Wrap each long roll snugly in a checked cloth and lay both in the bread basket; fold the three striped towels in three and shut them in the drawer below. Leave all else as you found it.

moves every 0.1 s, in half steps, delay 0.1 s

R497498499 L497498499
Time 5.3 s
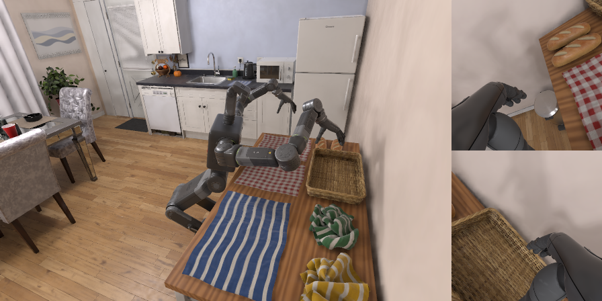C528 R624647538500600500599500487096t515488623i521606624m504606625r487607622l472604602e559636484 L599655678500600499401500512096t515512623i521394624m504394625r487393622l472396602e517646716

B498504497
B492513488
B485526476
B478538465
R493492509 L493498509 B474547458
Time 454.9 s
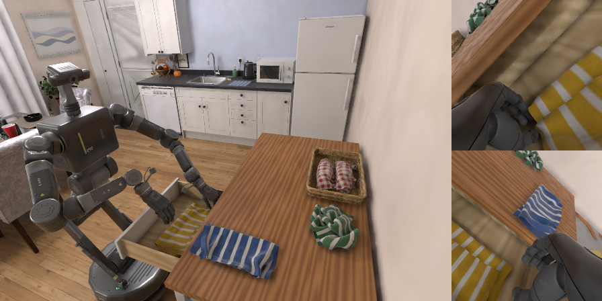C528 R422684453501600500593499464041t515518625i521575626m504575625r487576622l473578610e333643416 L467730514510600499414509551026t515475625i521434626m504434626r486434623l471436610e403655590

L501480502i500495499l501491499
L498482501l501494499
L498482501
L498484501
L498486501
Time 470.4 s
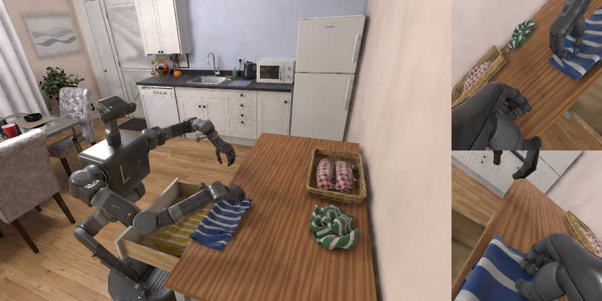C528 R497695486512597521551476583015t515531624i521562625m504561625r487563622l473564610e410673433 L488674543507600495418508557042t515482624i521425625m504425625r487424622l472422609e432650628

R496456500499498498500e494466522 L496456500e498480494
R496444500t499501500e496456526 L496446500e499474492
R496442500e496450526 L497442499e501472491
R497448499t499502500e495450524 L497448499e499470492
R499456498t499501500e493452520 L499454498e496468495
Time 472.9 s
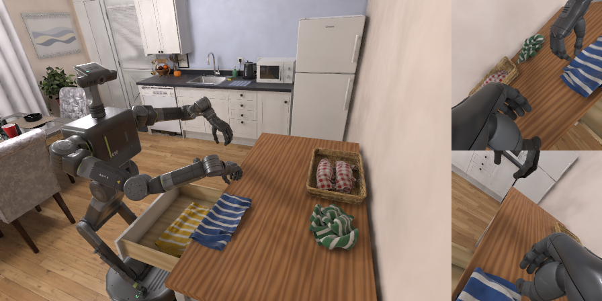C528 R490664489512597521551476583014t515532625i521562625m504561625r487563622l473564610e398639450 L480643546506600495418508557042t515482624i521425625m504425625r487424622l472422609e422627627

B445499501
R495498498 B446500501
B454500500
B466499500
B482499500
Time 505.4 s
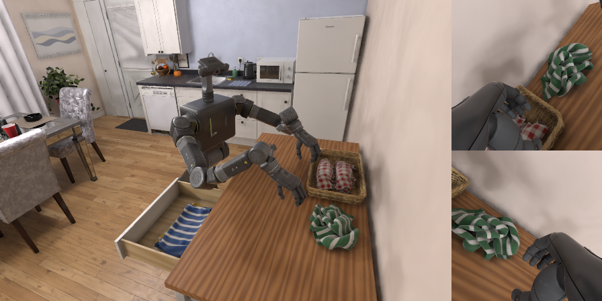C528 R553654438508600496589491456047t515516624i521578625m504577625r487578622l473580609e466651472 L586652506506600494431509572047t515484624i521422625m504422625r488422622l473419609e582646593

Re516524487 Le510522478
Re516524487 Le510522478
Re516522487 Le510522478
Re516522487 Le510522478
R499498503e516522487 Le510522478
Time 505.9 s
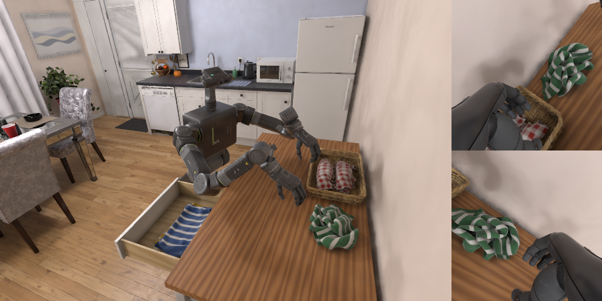C528 R553654438508600496589491456047t515516624i521578625m504577625r487578622l473580609e470657469 L586652506506600494431509572047t515484624i521422625m504422625r488422622l473419609e585652588

Re517520488 L499498503e509520481
Re515518489 Le508516483
Re511514491 Le507514486
R499500503e510512493 L499500503e505512487
R498500501e507508495 L500500500e502508490
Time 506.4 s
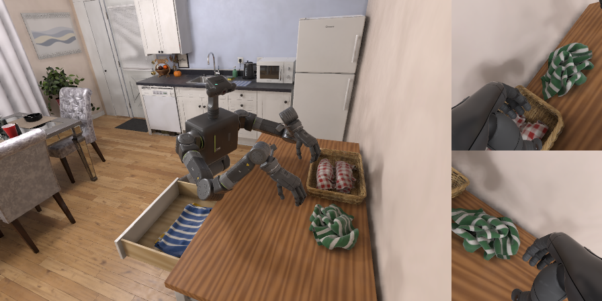C528 R553654438508600496589491456047t515516624i521578625m504577625r487578622l473580609e473662466 L586652506506600494431509572047t515484624i521422625m504422625r488422622l473419609e587656584

Re506506498 Le502506495
hold
hold
R499498503
hold
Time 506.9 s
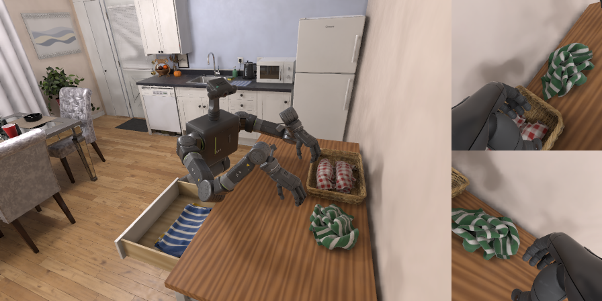C528 R553654438508600496589491456047t515516624i521578625m504577625r487578622l473580609e474662466 L586652506506600494431509572047t515484624i521422625m504422625r488422622l473419609e587656583

hold
R519510488500494500500
R538522473500486500500
R555538461500480500500
R563548458500476500500
R562558461500474500500 L499498503
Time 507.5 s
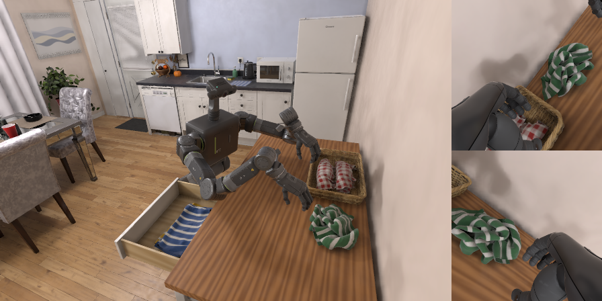C528 R561659432508600497593492465047t515516624i521578625m504577625r487578622l473580609e479659468 L587652505506600494431509572047t515484624i521422625m504422625r488422622l473419609e587656583

R558564467498472501500
R546568476498470501500
R539566484498472501500
R528558488500476500500
R519546494500482500500
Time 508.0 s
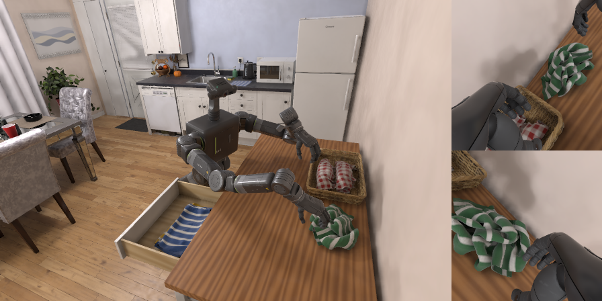C528 R573676425507600500599493488047t515516624i521578625m504577625r487578622l473580609e489649473 L587652506506600494431509572047t515484624i521422625m504422625r488422622l473419609e587656583

R506526499498490501500
hold
hold
hold
hold
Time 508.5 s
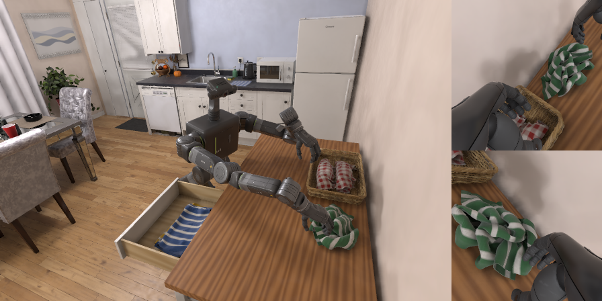C528 R575681424506600499600494494047t515516624i521578625m504577625r487578622l473580609e491645475 L586652506506600494431509572047t515484624i521422625m504422625r488422622l473419609e587656583

hold
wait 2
R502506504499506498500
R509516505499514498500
R514528503501524497500
R517532504501528497500
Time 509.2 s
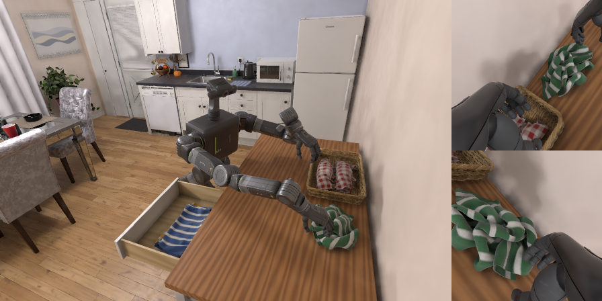C528 R577684424507600499599493486047t515516624i521578625m504577625r487578622l473580609e491651475 L587652506506600494431509572047t515484624i521422625m504422625r488422622l473419609e587656583

R514538503499526498500
R510538502499520498500
R505536502499514498500
R502534504499510498500
R499526503
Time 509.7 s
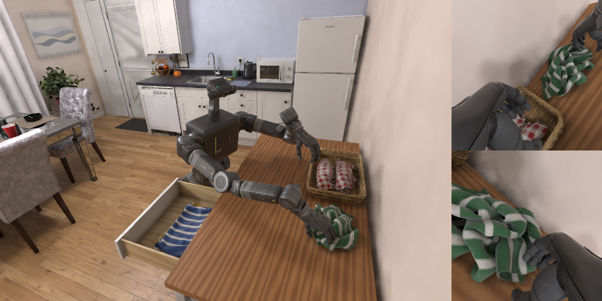C528 R580694424508600497595491470047t515516624i521578625m504577625r487578622l473580609e490659476 L587652506506600494431509572047t515484624i521422625m504422625r488422622l473419609e587656583

R496520502
R496510502
hold
hold
hold
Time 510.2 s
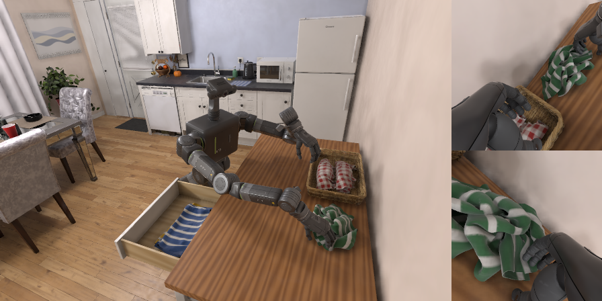C528 R580696424509600497595491469046t515516624i521578625m504577625r487578622l473580609e490661476 L586652506506600494431509572047t515484624i521422625m504422625r488422622l473419609e587656583

Rt500504501i500495500m500495500r500495500l500495500
hold
Rt500505500i500495500m500495500r500494500l500495500
Rt500506500i500495500m500495500r500494500l500495500
Ri500495500m500495500r500494500l500495500
Rt500505500i500495500m500495500r500494500l500495500
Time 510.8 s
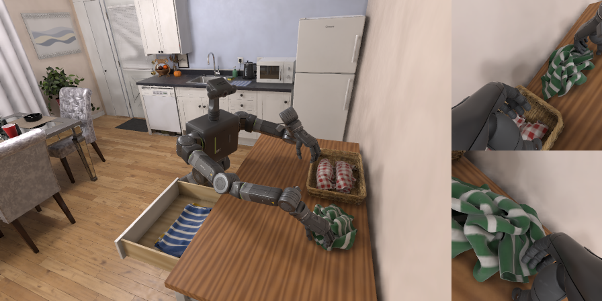C528 R580696424508600497595491469037t515519625i521571625m504570625r487570622l473573609e490660476 L586652506506600494431509572047t515484624i521422625m504422625r488422622l473419609e587656583

Rt500506500i500494500m500495500r500494500l500495500
Rt500507500i500494500m500495500r500494500l500495500
Rt500507500i500494500m500495500r500494500l500495500
Rt500508500i500494500m500495500r500494500l500495500
Rt500508499i500494500m500495500r500494500l500495500
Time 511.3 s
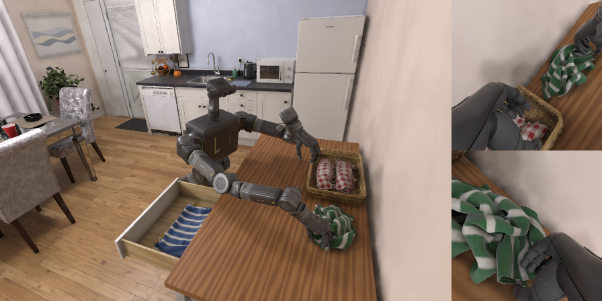C528 R580696424508600497595491469024t515524625i521563626m504563625r487561622l473565609e490660476 L586652506506600494431509572047t515484624i521422625m504422625r488422622l473419609e587656583

Rt500508499i500493500m500495500r500494500l500495500
Rt500508499i500493499m500494499r500494500l500495500
Ri500492499m500494500r500494499l500495500
Rt500505500i500492499m500495500r500494499l500495500
Rt500505500m500495500r500494500l500495500
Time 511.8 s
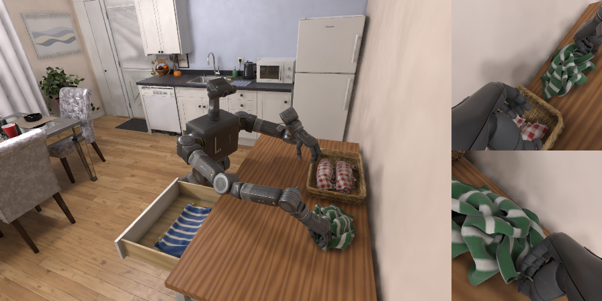C528 R580696424509600497595490469007t515533624i521556626m504555626r487552622l472557609e490661476 L587652506506600494431509572047t515484624i521422625m504422625r488422622l473419609e587656583

R496506502t500506500i500492499m500494500l500495500
Rt500507499i500493498m500493499l500494500
Rt500506499i500495498m500496499
Rt501512497i499494498m501496498
R494506502t502519494i499492497m501495497
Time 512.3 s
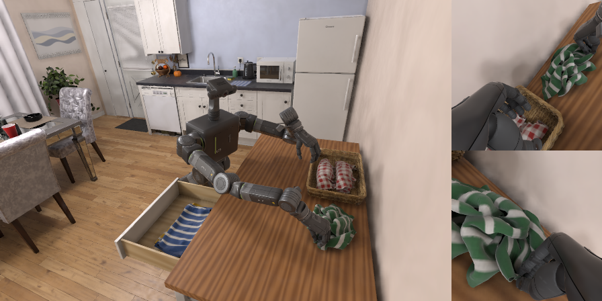C528 R580696424509600497595490469000t514534626i521549625m503551626r487547622l472549609e490660476 L587652506506600494431509572047t515484624i521422625m504422625r488422622l473419609e587656583

Rt503524492i499490496m501493497
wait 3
R496506502
hold
R496506502501500502500
hold
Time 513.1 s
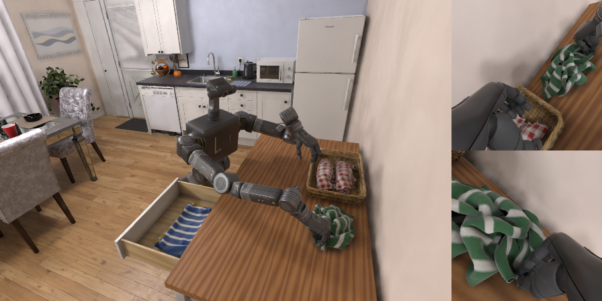C528 R580696424509600497595490469000t514536625i522549625m504550626r487547622l472549609e490660476 L587652506506600494431509572047t515484624i521422625m504422625r488422622l473419609e587656583

R496508502
hold
hold
R498508501
hold
hold
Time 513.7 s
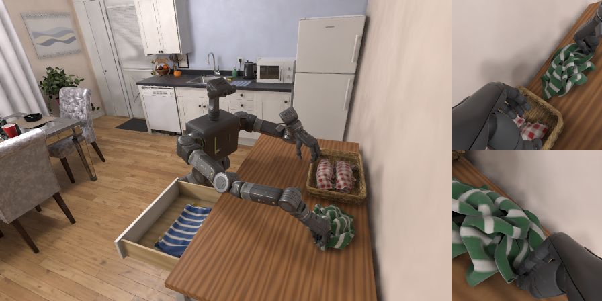C528 R581696424509600497595491469000t514536625i522549625m504550626r487547622l472549609e491659477 L586652506506600494431509572047t515484624i521422625m504422625r488422622l473419609e587656583

hold
hold
hold
R498508501
hold
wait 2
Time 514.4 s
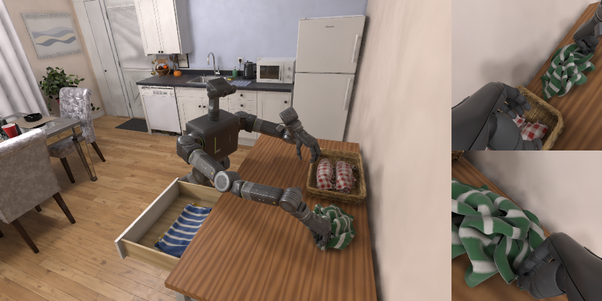C528 R581696424509600497595491469000t514536625i522549625m504550626r487547622l472549609e491659477 L586652506506600494431509572047t515484624i521422625m504422625r488422622l473419609e587656583

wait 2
R487502499
R474496496501500502500
R459492489
R447490488
R443490488m501493496
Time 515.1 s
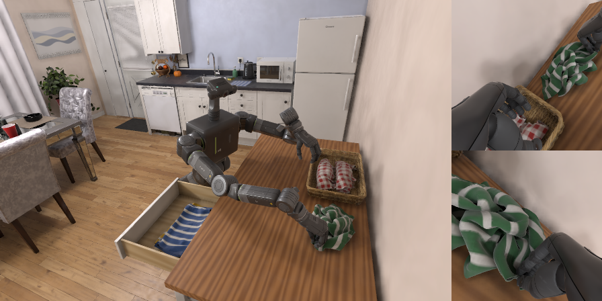C528 R575695422508600497595492469000t515537625i522549625m504550626r487547622l472549609e485664474 L587652506506600494431508572047t515484624i521422625m504422625r488422622l473419609e587656583

R443494489500498500500
R445496489
R444498487
R446498486501498502500
R444498487
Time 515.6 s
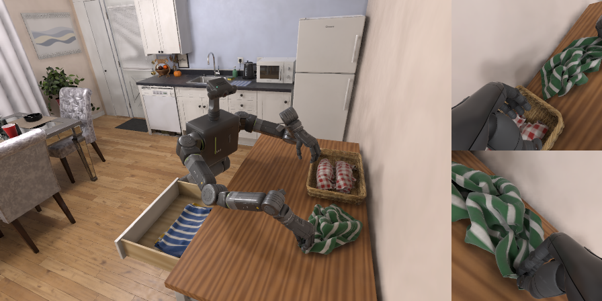C528 R561694418508600497595492470000t515537625i522549625m505550626r487546622l472549609e474671469 L586652506506600494431509572047t515484624i521422625m504422625r488422622l473419609e587656583

R445496489502498499500
R443498489500498500500
R447498488500498500500e457508486
R452498490500498500500e462504488
R459498491
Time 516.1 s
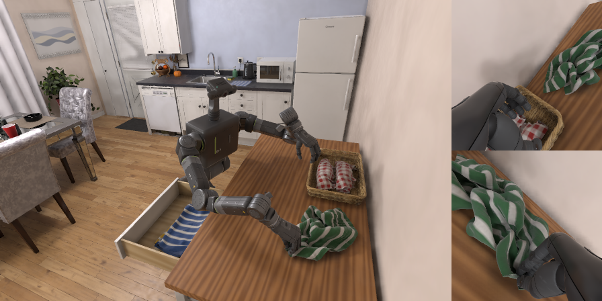C528 R548694415508600497595492471000t515537625i522549625m505550626r487546622l472549609e463675466 L586652505506600494431509572047t515484624i521422625m504422625r488422622l473419609e587656583

R470498495
R482496499
hold
hold
hold
hold
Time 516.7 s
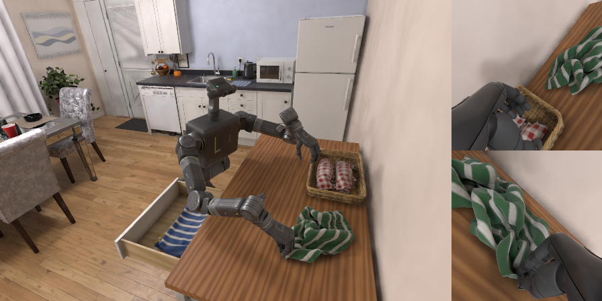C528 R544694414508600498596492472000t515537625i522549625m505550626r487547622l472549609e460676465 L586652505506600494431509572047t515484624i521422625m504422625r488422622l473419609e587656583

hold
R503498501
hold
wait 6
R485496496 L490502498
R468496492 L482506493e501496497
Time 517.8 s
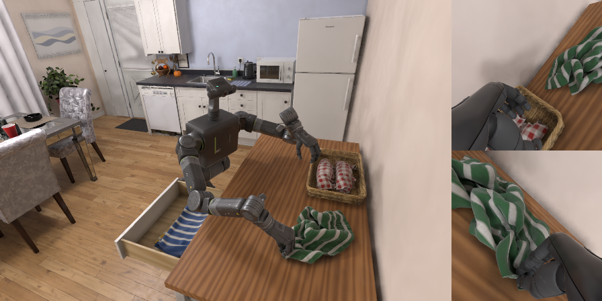C528 R544694414508600498596492472000t515537625i522549625m505550626r487547622l472549609e460676465 L586652505506600494431509572047t515484624i521422625m504422625r488422622l473419609e587656583

R450496484499500498500 L472512486499500498500e501488497
R443496483 L469512483497500497500e502482499
R437494479498500496500 L465514480e500484496
R438498481 L465516480497500499500e495492489
R438498481499500498500 L465516480
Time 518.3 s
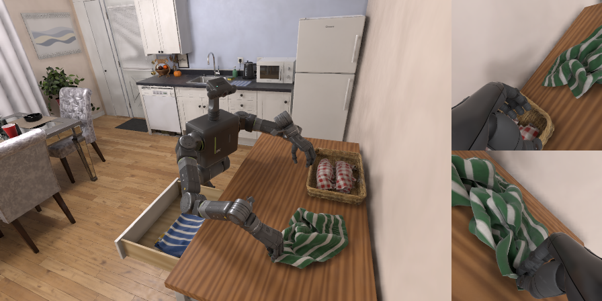C528 R530694409510599497595490472000t515537625i522549625m505550626r487546622l472549609e450678464 L579656500507599492431511572047t515484624i521422625m504422625r488422622l473419609e587653582

R438494481 L464516481497500499500
R438496481499500498500 L466516482
R440496482 L466516482497500497500
R443496483499498498500 L469514483
R448496485499500498500 L471512484
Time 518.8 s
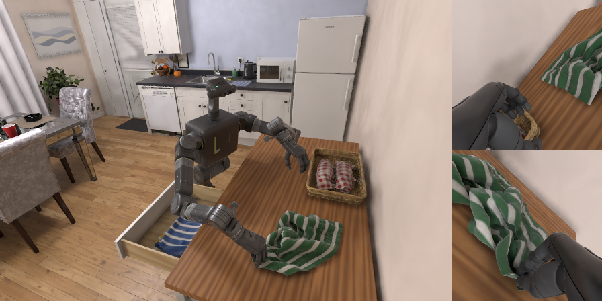C528 R515693403512599496595488472000t515537625i523549625m505550626r487547622l472549609e439678463 L570660495509599491431513572047t515484624i521422625m504422625r488422622l473419609e584655576

R459496489499500498500 L477510488
R471496493 L483508492
R483496496
R494498501500500500500 L496500502
R499498503
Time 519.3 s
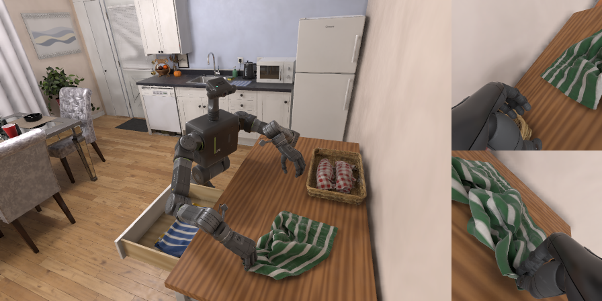C528 R508693401513599496595487472000t515537625i523549625m505550626r487546622l472549609e435678463 L566662492509599491431513572047t515484624i521422625m504422625r488422622l473419609e582656574

L499498503499500498500
hold
hold
R486496513500504500500 L498496505498504501500
R470496521500508500500 L496496506498508501500
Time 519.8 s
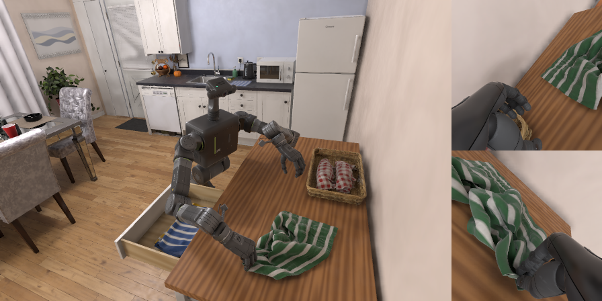C528 R508693401513599496595487471000t515537625i523549625m505550626r487547622l472549609e434679464 L566662492510599490432514572047t515484624i521422625m504422625r488422622l473419609e582656574

R452496531500512500500 L494498507500514500500
R444498537500516500500 L492498506500516500500
R439498541500518500500 L492498506500516500500
R439498541500518500500 L494498507500516500500
R441498540500516500500 L494498507500518500500
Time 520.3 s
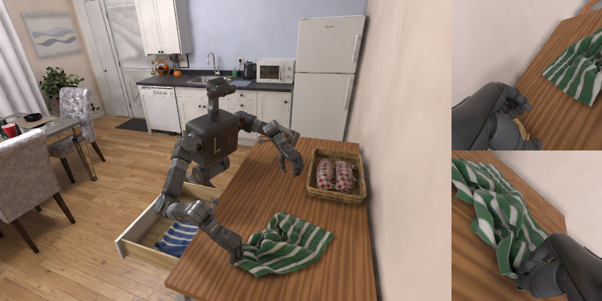C528 R494693410512599494590486459000t515537625i523549625m505550626r487546622l472549609e417684469 L564662493508599489442514580047t515484624i521422625m504422625r488422622l473419609e583657576

R441498540500516500500 L494498507500518500500
R439498541500516500500 L492498506500518500500
R439498541501516502500 L492498506500516500500
R444498537501516502500 L492498506500516500500
R449498533501514502500e462514534 L494498507500514500500
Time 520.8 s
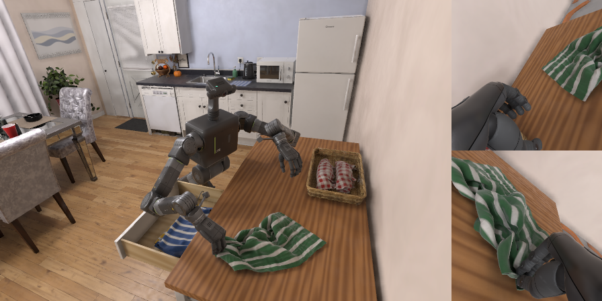C528 R479693419511599492583486447000t515537625i523549625m505550626r487546622l472549609e400685478 L562662494507599488454514588047t515484624i521422625m504422625r488422622l473419609e584659579

R460498528502512499500 L496498506500512500500
R470498521502508499500 L497498503498508501500
R484498513
L499498503500502500500
R499498503
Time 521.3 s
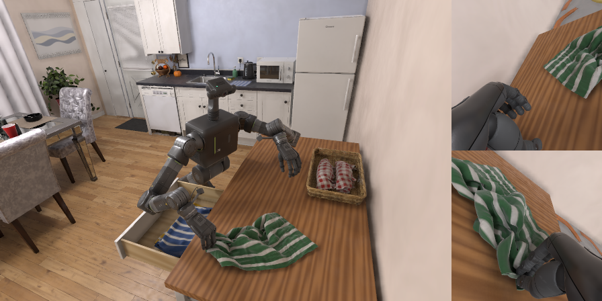C528 R473694423511599492580486442000t515537625i523549625m505550626r487546622l472549609e396688483 L562662494506599487460514591047t515484624i521422625m504422625r488422622l473419609e585659580

hold
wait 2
R499494503t502520493i497490496m500494497r500501500l500501500
R499490503t501509496i498500499m499503499r499509501l499507501
R499486503t501493499i500516502m499513500r498523502l498519501
R498486505t501483499i500518500m500525501r499521500l500526500
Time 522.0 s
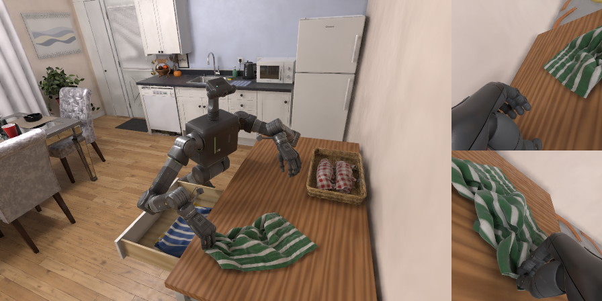C528 R472693423511599492580487442000t514538625i521550625m504552626r487551622l472553610e396688482 L562662494506599488460514591047t515484624i521422625m504422625r488422622l473419609e585659580

R498484505t501481500i500521500m500520500r501514499l501519499
R497484503t500488500i500514498m500511499r502509498
R499484503i500507499
R499486503l501501500
R499486503
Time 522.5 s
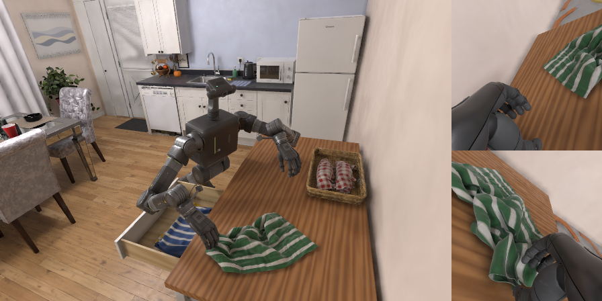C528 R472690423511599492580486442038t515520624i521573625m504574625r488573621l472575609e396686481 L562662494506599487460514591047t515484624i521422625m504422625r488422622l473419609e585659580

R497486503
R499488503
R499490503
hold
hold
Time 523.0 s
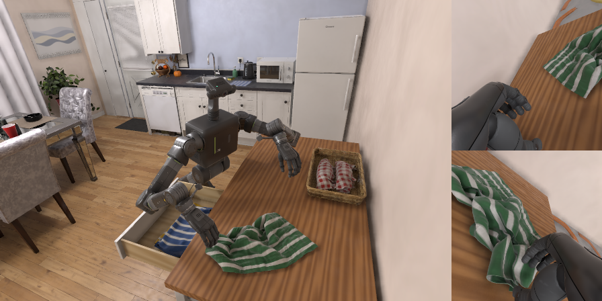C528 R472688423511599492580487442038t515520624i521573625m504574625r488574621l473576609e396685481 L562662494506599488460514591047t515484624i521422625m504422625r488422622l473419609e585659580

hold
R503470503
R506442504500496500500
R513424505498492501500
R522430506500488500500 L502498504
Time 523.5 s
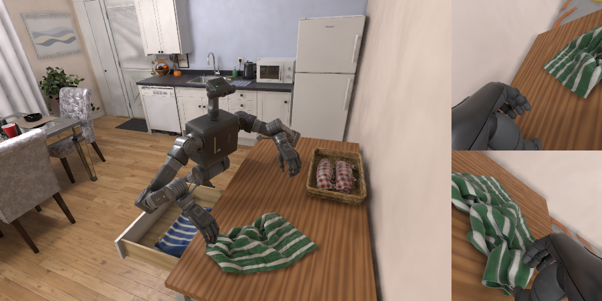C528 R473679424511599492582487444038t515520624i521573625m504574625r488574621l473576609e396679476 L562662494506599488460514591047t515484624i521422625m504422625r488422622l473419609e585659580

R538448503500484500500
R555468501501482502500
R573480497501480502500
R587482495501480502500
R602486495500480500500
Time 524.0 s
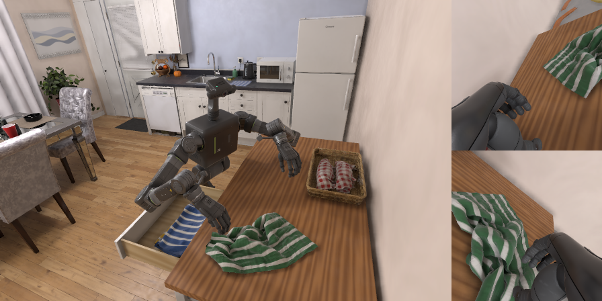C528 R487671423510599495589489457038t515520624i521573625m504574625r488574621l473576609e407671466 L562662494506599488460514591047t515484624i521422625m504422625r488422622l473419609e585659580

R613488495500480500500
R618488495500480500500
R618490495500480500500
R611492496498482501500
R605496496498482501500
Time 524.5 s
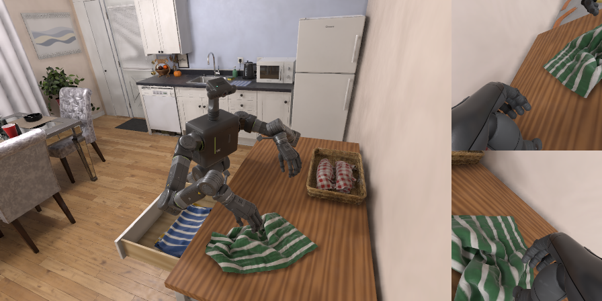C528 R516669421510600498596490473038t515520624i521573625m504574625r488574621l473576609e435669459 L562662494506599488460514591047t515484624i521422625m504422625r488422622l473419609e585659580

R599500497498482501500
R595508499501482502500
R592516498501484502500
R591524498500486500500
R591532500498484501500
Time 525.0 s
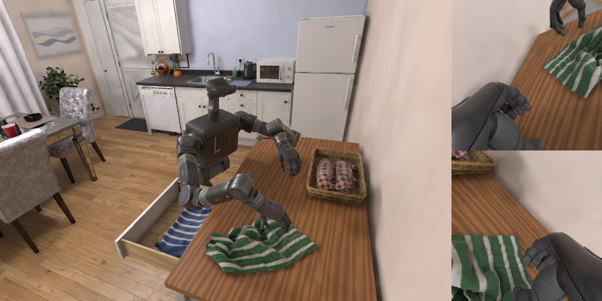C528 R540673420508600500599492487038t515520624i521573625m504574625r488574621l473576609e457664460 L562662494506599488460514591047t515484624i521422625m504422625r488422622l473419609e585659580

R590538501498484501500
R582538500498486501500
R574538499498488501500
R559532501498490501500
R545524503500492500500
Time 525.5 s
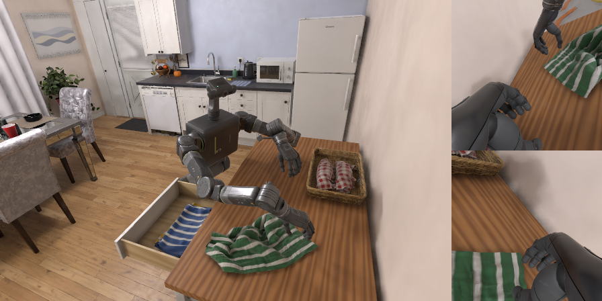C528 R559682420506600500600494499038t515520624i521573625m504574625r488574621l473576609e477656466 L562662494506599488460514591047t515484624i521422625m504422625r488422622l473419609e585659580

R523512503
R508502503
hold
hold
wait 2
R505504502499504503500
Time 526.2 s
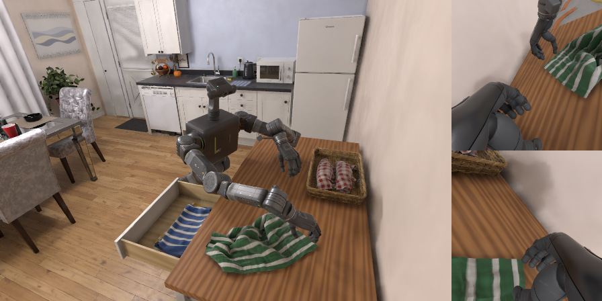C528 R563684419507600501600493501038t515520624i521573625m504574625r488574621l473576609e480653468 L562662494506599487460514591047t515484624i521422625m504422625r488422622l473419609e585659580

R512512503499510503500
R518520506500514504500
R517526504500516504500
R512528503498516505500
R508530503497516503500
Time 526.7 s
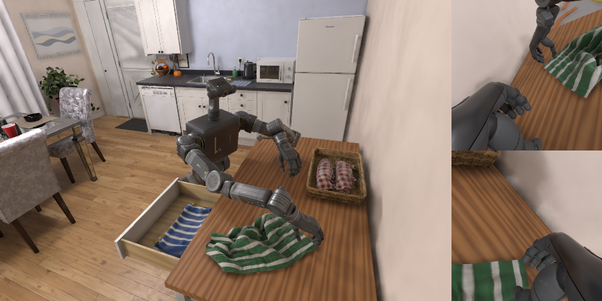C528 R566690419503600500599497490038t515520624i521573625m504574625r488574621l473576609e483654470 L562662494506599487460514591047t515484624i521422625m504422625r488422622l473419609e585659580

R502530506499510503500
R499528503
R499522503
R499516503
hold
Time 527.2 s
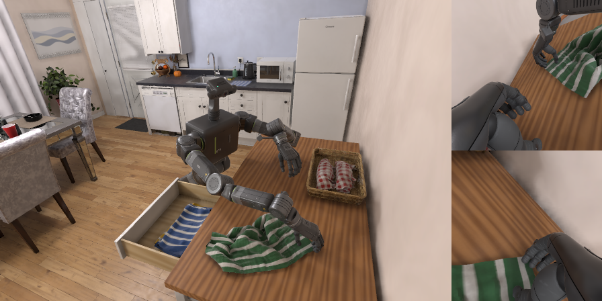C528 R567696419502600499599498486039t515520624i521573625m504574625r488574621l473576609e483658470 L562662494506599487460514591047t515484624i521422625m504422625r488422622l473419609e585659580

hold
hold
Rt501502500i500499500m500497500r500498500l500499500
R499506503t501505500i500496500m500495500r500495500l500496500
R501506502
Ri500496500m500495500r500495500l500496500
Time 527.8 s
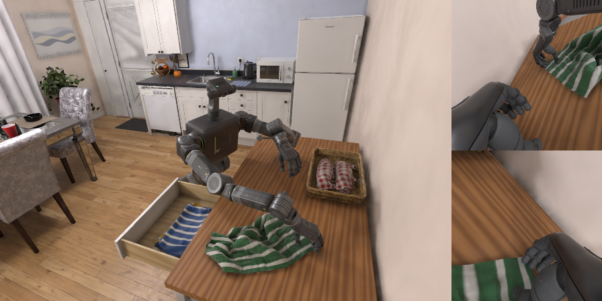C528 R567696420502600499599498486035t515521624i521571625m504570625r488571621l473574609e484657471 L562662494506599487460514591047t515484624i521422625m504422625r488422622l473419609e585659580

R501506502i500496500m500495500r500496500l500496500
R501506502t500504500m500495500r500496500l500495500
R503506501i500496500m500495500r500496500l500495500
Ri500496500m500495500r500496500l500495500
R503506501t500505500m500495500r500496500l500495500
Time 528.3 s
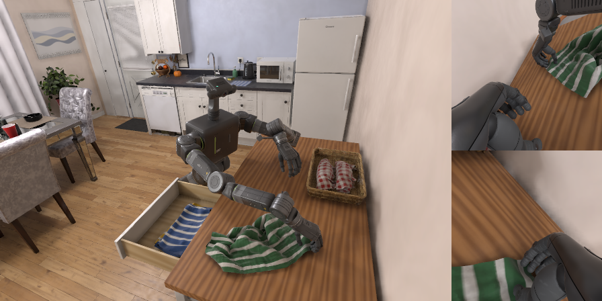C528 R568696419501600499599499486026t515523624i521565625m504563625r488564621l473567610e485656471 L562662494506599487460514591047t515484624i521422625m504422625r488422622l473419609e585659580

Ri500496500m500495500r500496500l500494500
R501506502t500505500i500496500m500495500r500495500l500494500
R501506502t501506500m500495500r500495500l500494500
R501506502t501506500i500496500m500495500r500495500l500494500
R501506502t501507500i500496500m500494500r500495500l500494500
